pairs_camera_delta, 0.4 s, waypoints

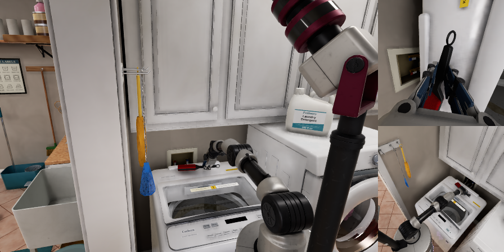R 121 278 1532, -18 60 78, 6 80 -60, 24. Camera 1802, 1 -95 -30

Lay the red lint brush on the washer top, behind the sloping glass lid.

position x=+0 y=+14 z=+4 rotation rx=+0.1 ry=+0.0 rz=+0.1 grip=-24
